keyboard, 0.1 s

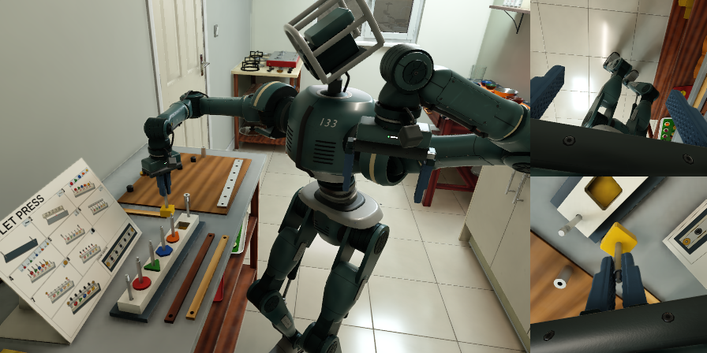R -300 592 1012, 1 100 -1, -66 0 -75, 9. L 213 316 564, 0 100 0, -96 0 29, 110. Base. Camera 740, 1 47 88, 100 -3 0

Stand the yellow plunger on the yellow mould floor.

R> d15 s11 e3 x9
